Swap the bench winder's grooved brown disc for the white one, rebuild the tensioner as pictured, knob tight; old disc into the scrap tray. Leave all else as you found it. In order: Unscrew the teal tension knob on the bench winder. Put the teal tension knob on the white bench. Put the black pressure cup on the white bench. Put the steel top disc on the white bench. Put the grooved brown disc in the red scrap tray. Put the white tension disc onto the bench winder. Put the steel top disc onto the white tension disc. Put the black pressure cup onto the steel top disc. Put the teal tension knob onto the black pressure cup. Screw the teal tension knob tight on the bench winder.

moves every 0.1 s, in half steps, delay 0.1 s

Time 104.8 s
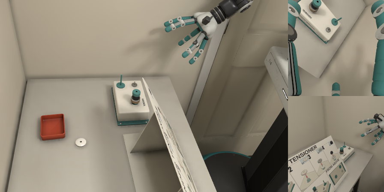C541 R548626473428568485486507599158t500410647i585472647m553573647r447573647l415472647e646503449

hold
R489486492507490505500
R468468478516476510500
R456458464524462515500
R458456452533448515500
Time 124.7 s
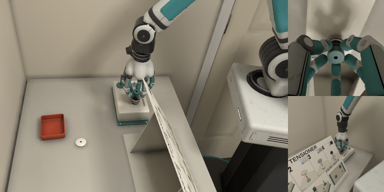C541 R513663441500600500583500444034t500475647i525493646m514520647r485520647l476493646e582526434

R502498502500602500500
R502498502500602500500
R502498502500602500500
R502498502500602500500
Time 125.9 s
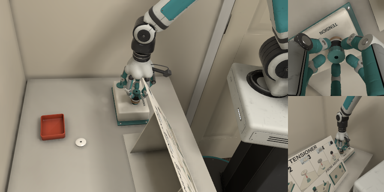C541 R513663441500600500402500480038t500473647i526492647m515522647r484522647l474491647e582526434

R502498502500596500500
R502498502500560500500
hold
R502498500500502500500
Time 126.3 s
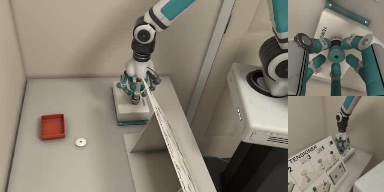C541 R513663441500600500406500535038t500473647i526492647m515522647r484522647l474491647e582526434

hold
hold
R500500502t500503500i498500500m499498500r501499500l501501500
Rt500506500i495501500m497495500r503496500l504502500
R500498502500498500500l505502500
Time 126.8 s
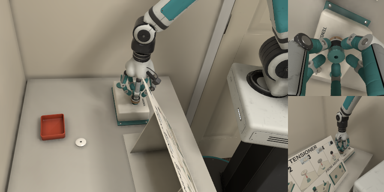C541 R513663441500600500406500535037t500473647i525492647m515521647r484521647l474491647e582526434

Rt500506500i495502500m497495500r503496500l505501500
R502498502500496500500t500506500i495502500m496495500r503496500l505501500
R502498502500486500500t500501499i500501500m496495500r503496500l505501500
R502498502500452500500i500500499m499499499r503496500l505502500
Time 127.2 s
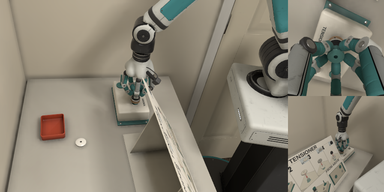C541 R512663441500600500406500533026t500479648i521493647m512517647r487517647l479493647e582526434

R502500502500418500500t500507497i493502497m496494496r503496497l505502497
R502500502498402500500t500513495i486504493m492489492r507491493l510504493
R502500502498398500500t500517492i480506489m488483488r511486489l516506489
R502498502500398502500i480505489m488482488l517505490
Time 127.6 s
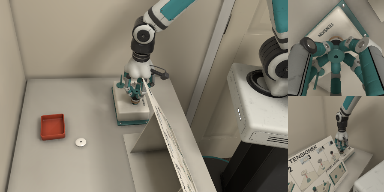C541 R512663441500600500402500480024t500480647i520494647m511516647r488516647l481494646e582526434

R502498502500398502500
R500498502500398500500r512486490l516504491
R500498502500400500500i481504490
R502498502500400500500
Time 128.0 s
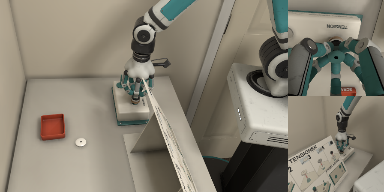C541 R512663441500600500444500417022t500481647i520494646m511516647r488515646l482495646e582526434

R502498502500398502500
R502498502498398502500
R502498502498398500500
R500498502500398500500
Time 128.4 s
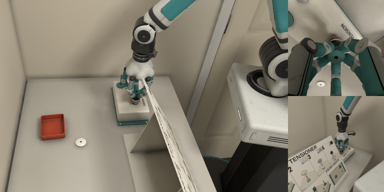C541 R512663441500600500518500402022t500481647i520494646m511516647r488516646l481495646e582526434

R500498502500398500500
R502498502500400502500
R502498502498406502500t500514493l517503491
R500498502498442500500
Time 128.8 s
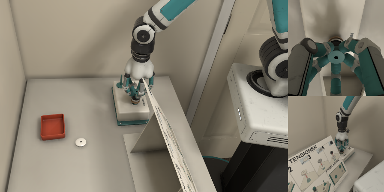C541 R512663441500600500582500443022t500481647i520494646m511516647r488516646l481495646e582526434

R500498502500480500500
hold
hold
Rt500507497i490502496m494491495r507493495l509501496
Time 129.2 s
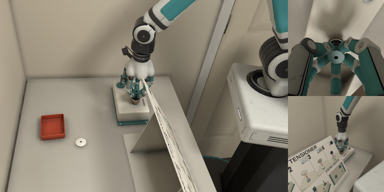C541 R512663441500600500594500467023t500481647i520494647m511516647r488516646l481495646e582526434

Rt500501500i499500500m500499500r500499500l501500500
Rt500499500i501500500m500501500r500501500l499500500
R502498502500504500500
Rt500499499i500499499m500500499r500500499l499499499
R502498502500508500500t500499499i501499499m501500499r500500499
R502498502500544500500t500495499i504498499m503504499r497503499l496498499
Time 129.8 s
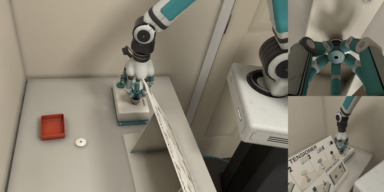C541 R512663441500600500593500464027t500479647i521494647m512518647r487518647l479494646e582526434

R502498502500584500500t500494500i506498500m505506499r496506500l493497500
R502498502500600500500i504498500m504504499r497505500
R502498502500602500500m502502500r499502500l497498501
R502500502500602500500l501500501
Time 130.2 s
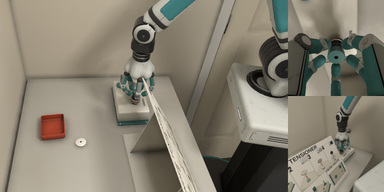C541 R512663441500600500556500417039t500473647i526492646m516522646r484522646l473492646e582526434

R502500502500602500500i500500501
R502498502500602500500m499499500
R502498502500602500500
R502498502500602500500i499500500
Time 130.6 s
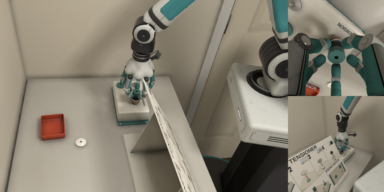C541 R512663441500600500481500402039t500473647i526491647m516522646r484522646l475492647e582526434

R502498500500602500500
R500498500500602500500
R500500502500600500500
R502500502500600500500
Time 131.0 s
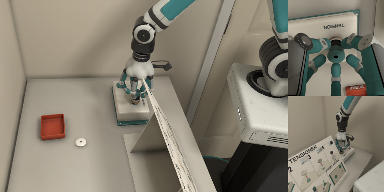C541 R512663441500600500417500444038t500473647i526491647m516522646r484522646l475492647e582526434

R502498502500602500500
R502498502500602500500
R502498502500596500500
R502498502500560500500
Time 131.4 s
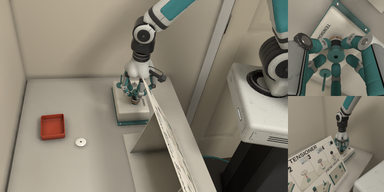C541 R512663441500600500402500518038t500473647i526491647m516522646r484522646l475492647e582526434

hold
hold
hold
Rt500504500i496501500m498498501r501498501l504501500
Rt500505500i495502500m498497501r502497501l505501500
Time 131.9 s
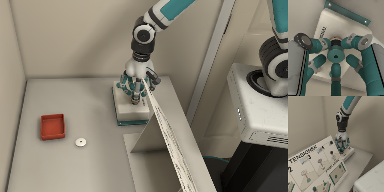C541 R512663441500600500406500534038t500473647i526491647m516522646r484522646l475492647e582526434

Rt500505500i495502500m497496500r503496500l505502500
R502498500500498500500t500505500i494502500m496495500r504495500l505502500
R502498502500496500500t500505500i497501500m496495500r504495500l505502500
R502498502500486500500t500501500i499500500m497495500r503496500l501500500
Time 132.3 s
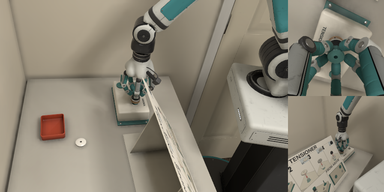C541 R512663441500600500406500533027t500479647i521493648m512517647r487518647l480494647e582526434

R502500502500452500500t500502499i496501498m498498499r501498499l503501499
R500500502500418500500t500507496i488503494m495492495r505493495l510503495
R502500502498402500500t500513494i482505491m491487491r509488492l516505491
R502498502498398500500t500515492i479506488m489484488r511485489l519506488
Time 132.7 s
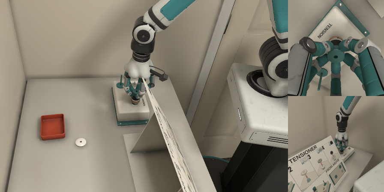C541 R512663441500600500401500490024t500479647i520494647m511516647r488516647l481494647e582526434

R502498502500398500500m489485489r511486490l519506489
R502498502500398502500i480506489
R502498502500400502500t500513493l518505490
R500498502500400500500
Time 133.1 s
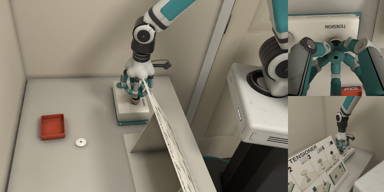C541 R512663441500600500437500423023t500481646i519494647m511516647r488516646l482495646e582526434

R500498502500398500500
R500498502498398500500
R502496502498398500500
R502498502500400502500
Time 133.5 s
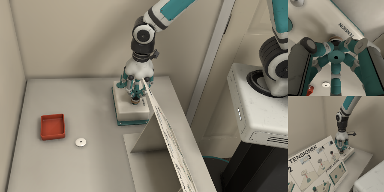C541 R512663441501600500509500400023t500481646i519494647m511516647r488516646l482495646e582526434

R500498502500400502500
R500496502500398500500m489484489r512486490l519504490
R500498502500398500500
R500498502498406502500
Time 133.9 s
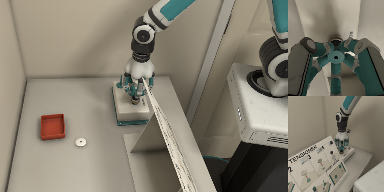C541 R512663441501600500576500435023t500481646i519494647m511516647r488516646l482495647e582526434

R502496502498442502500
R500498502500480500500
R500498502t500511494i483504491m491486491r510489492l516502491
Rt500509495i485503492m492488492r509490493l515502492
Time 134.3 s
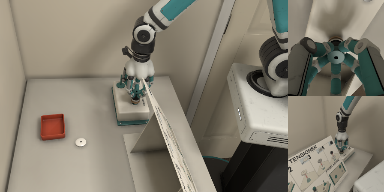C541 R512663441500600500594500466023t500481646i519494647m511516647r488516646l482495647e582526434

Rt500508496i488503494m493490494r508492495l512502494
Rt500503499i496501498m498496498r503497498l504501498
Rt500499500i500501500m500499500r500499500l499500500
Ri501500500m500500499r500500499
R502498502500502500500t500499500m500500499
Rt500499500i501499500m500500499r500500499l500499500
R502498502500510500500t500497500i502499500m502502500r499502500l498499500
R502498502500546500500t500494500i506497499m504505500r496505500l494497499
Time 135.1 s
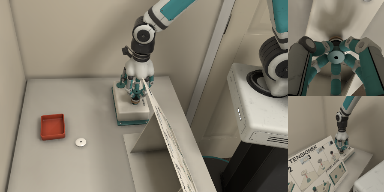C541 R512663441500600500594500466027t500479647i522494647m512518647r487518646l479495647e582526434

R502498502500582500500t500495500i504498499l494497499
R502498502500598500500m502503500r498503500l496498500
R502498502500602500500
R502500502500602500500
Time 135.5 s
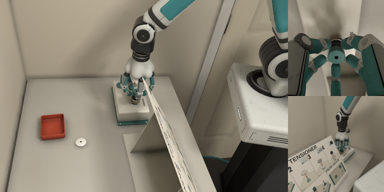C541 R512663441500600500564500423038t500473647i526492646m516522647r484522646l474492646e582526434

R502500502500602500500
R502498502500602500500l501500500
R502498502500602500500
R502498502500602500500
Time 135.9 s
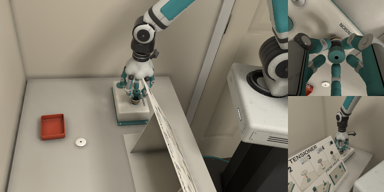C541 R512663441500600500491500400038t500473647i526492646m516522647r484522646l474492647e582526434

R502498502500602500500
R502498500500602500500
R502498500500602500500
R502498502500602500500
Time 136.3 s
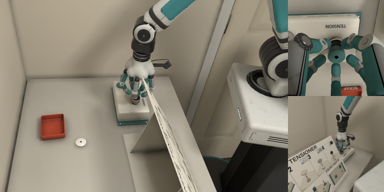C541 R512663441500600500423500436038t500473647i526492646m516522647r484522646l474492647e582526434

R502498502500602500500
R500500502500602500500
R500500502500594500500
R502498502500558500500
